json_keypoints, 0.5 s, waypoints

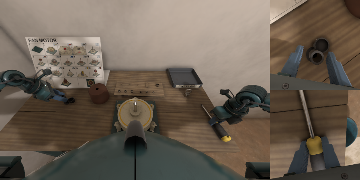R 315 -393 16, -1 -1 -100, 12 -99 1, 25. L 446 401 48, 28 -32 -90, -74 -68 2, 44. Base. Head 0 49. Camera 108 0 491, 66 0 -75, 0 -100 0
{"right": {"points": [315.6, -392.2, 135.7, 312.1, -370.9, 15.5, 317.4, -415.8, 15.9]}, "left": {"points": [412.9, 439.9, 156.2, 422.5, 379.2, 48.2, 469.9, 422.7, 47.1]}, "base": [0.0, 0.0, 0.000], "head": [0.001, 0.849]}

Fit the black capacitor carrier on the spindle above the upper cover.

{"right": {"points": [315.6, -392.1, 136.0, 310.3, -355.4, 15.6, 319.2, -431.1, 16.3]}, "left": {"points": [412.9, 440.1, 156.4, 438.7, 394.4, 48.0, 453.6, 408.0, 47.7]}, "base": [-0.1, 0.0, 0.000]}
